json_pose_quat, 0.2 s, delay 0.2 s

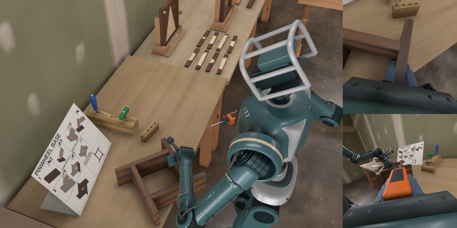R 202 -236 977, 69 72 -1, 72 -69 0, 42. L 410 41 887, 40 -39 -83, -68 -73 2, 22. Base. Camera 10 1009 2240, 28 -65 -71, -93 -37 -2
{"right": {"position": [0.202, -0.236, 0.977], "rotation": [0.275, -0.654, -0.279, -0.648], "gripper": 0.042}, "left": {"position": [0.410, 0.041, 0.887], "rotation": [0.115, 0.891, -0.346, 0.271], "gripper": 0.022}, "base": [0.000, 0.000, 0.000]}

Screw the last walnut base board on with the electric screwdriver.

{"right": {"rotation": [0.275, -0.653, -0.279, -0.648], "gripper": 0.032}, "left": {"position": [0.405, 0.042, 0.888], "rotation": [0.120, 0.884, -0.363, 0.269], "gripper": 0.000}}
